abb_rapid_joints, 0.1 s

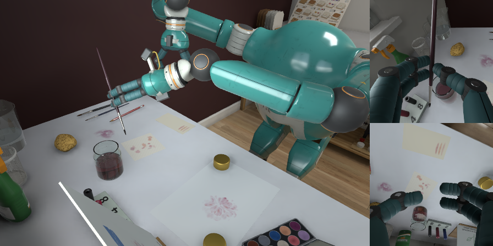R joints 126 85 -63 116 109 -98 -51, 464 -223 211, 12 5 -99, -41 91 0, 22, tips 0 -20 130, 12 19 130, -12 19 131. L joints 120 37 -65 78 -121 41 -83, 707 -151 239, 63 -66 -41, -77 -49 -40, 2, tips 0 10 145, 12 -9 146, -12 -9 146. Torso joints 313. Base. Camera 966 380 536, -57 -62 -54, -74 67 1
T_ROB_R: MoveAbsJ [126.3,85.2,-63.2,116.3,109.2,-98.3,-51.0], vmax, fine, tool0;
T_ROB_R: g_MoveTo 22.1;
T_ROB_R: Set_thumb [0.0,-20.3,129.6];
T_ROB_R: Set_index [11.5,19.0,130.3];
T_ROB_R: Set_middle [-11.5,18.9,130.8];
T_ROB_L: MoveAbsJ [120.1,36.7,-64.8,78.3,-121.2,41.0,-82.6], vmax, fine, tool0;
T_ROB_L: g_MoveTo 2.0;
T_ROB_L: Set_thumb [0.0,10.2,144.7];
T_ROB_L: Set_index [11.5,-9.0,146.3];
T_ROB_L: Set_middle [-11.5,-8.9,146.3];
Set_torso [312.8];
Set_base [0.0,0.0,0.0];

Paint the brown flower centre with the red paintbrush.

T_ROB_R: MoveAbsJ [126.2,85.2,-63.2,116.2,109.3,-98.3,-51.2], vmax, fine, tool0;
T_ROB_R: g_MoveTo 22.4;
T_ROB_R: Set_thumb [0.0,-20.2,129.6];
T_ROB_R: Set_index [11.5,19.1,130.2];
T_ROB_R: Set_middle [-11.5,19.1,130.7];
T_ROB_L: MoveAbsJ [118.8,31.0,-61.4,66.2,-116.3,36.5,-80.5], vmax, fine, tool0;
T_ROB_L: g_MoveTo 0.0;
T_ROB_L: Set_thumb [0.0,0.5,140.2];
T_ROB_L: Set_index [11.5,-0.6,142.7];
T_ROB_L: Set_middle [-11.5,-1.5,143.5];
Set_base [0.1,-0.2,0.0];
